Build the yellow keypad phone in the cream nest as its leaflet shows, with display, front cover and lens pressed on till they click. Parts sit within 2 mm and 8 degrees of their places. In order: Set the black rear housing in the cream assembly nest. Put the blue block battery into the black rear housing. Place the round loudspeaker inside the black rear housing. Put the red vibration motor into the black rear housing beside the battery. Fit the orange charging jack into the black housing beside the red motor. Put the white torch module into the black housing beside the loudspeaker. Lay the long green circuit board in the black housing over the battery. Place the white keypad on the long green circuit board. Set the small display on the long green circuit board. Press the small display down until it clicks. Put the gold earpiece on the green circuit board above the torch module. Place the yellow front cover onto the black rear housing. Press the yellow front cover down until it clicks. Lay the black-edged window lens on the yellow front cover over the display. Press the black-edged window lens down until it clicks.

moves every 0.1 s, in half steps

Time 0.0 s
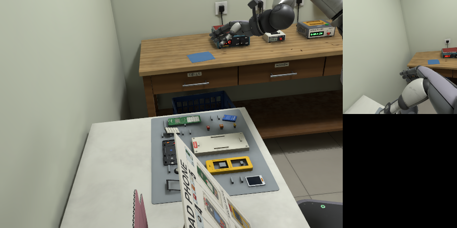C531 R528579496412546486485500599081t513490603i518589604m503590605r489590602e603541541

R501498498
R501494498
R501480498e500482500
R501462498e500464500
R501444498e502448501
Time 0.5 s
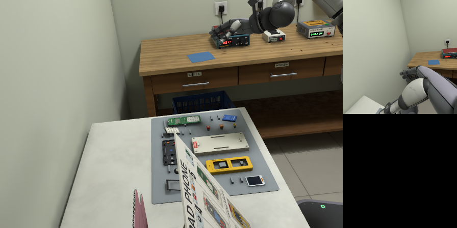C531 R528577496412546486485500599081t513490603i518589604m503590605r489590602e603538541

R501436498e504442502
R501438498e502442501
R501438498e502442501
R501446498e500444500
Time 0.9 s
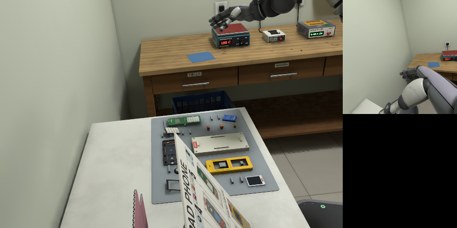C531 R528568496412546486485500599081t513490603i518589604m503590605r489590602e603529541

R501458498e496450500
hold
hold
hold
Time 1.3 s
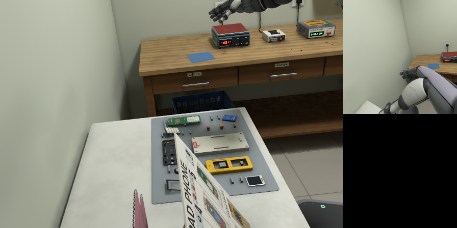C531 R528562496412546486485500599081t513490603i518589604m503590605r489590602e603523541

hold
hold
Rm500497500
Ri498500500m500480498r500487501
Ri496500500m501457483r500463494
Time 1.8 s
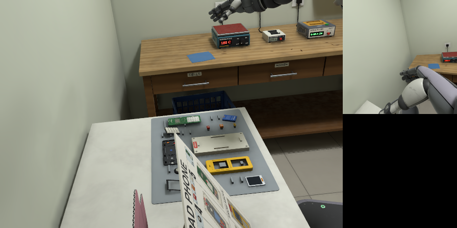C531 R528562496412546486485500599081t513490603i517589604m503577605r489583603e603523541

Ri495500500m502453463r502447471
Rm501470463r502458456
Rm501488476r502482463
Rr501496482
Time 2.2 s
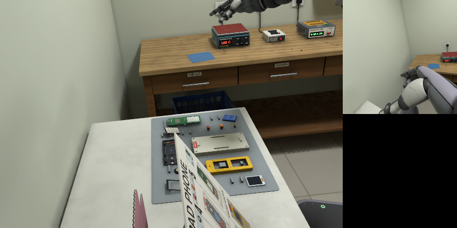C531 R528562496412546486485500599061t513489603i513587604m505537566r491534561e603523541

Rm500499495r500499494
R502502501500502500500t500502501i500497501r500500496
R505528513489516489500t500508501i500491498
R511562531473534476500t500511497i500488493
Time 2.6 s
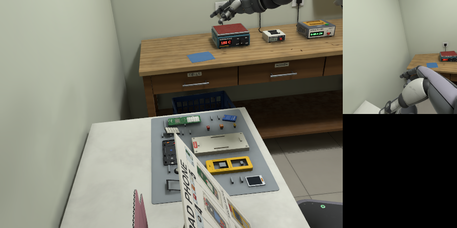C531 R529564497413548489489503599053t513493604i513580605m505537562r491534556e602523541

R518592542462550465500t500512494i500489489
R526606547459560457500i500491488
R538608544462566456500i501490493e471536497
R548606537464568455500i500497496e476530495
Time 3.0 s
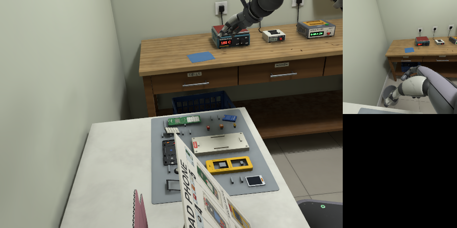C531 R532579504422562501519523595031t514509605i513568593m505537562r491534556e597530542

R559600526467570454500t498495491i500498499e480518485
R565592520469570453500t499500487i500497499e481520488
R573584512475570451500t500509491e483514482
R576576505479568450500t500504498i500498500e482520486
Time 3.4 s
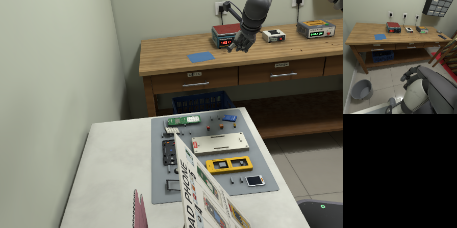C531 R543595509444581514560528575029t513509593i513564591m505537562r491534556e594533540

R561554499485552462500t500507500i501492498m500500498r500500498e485518490
R536530497490532477500t500501498i500500501m501500500r500499500
R516510498
Rm500500501r500500501
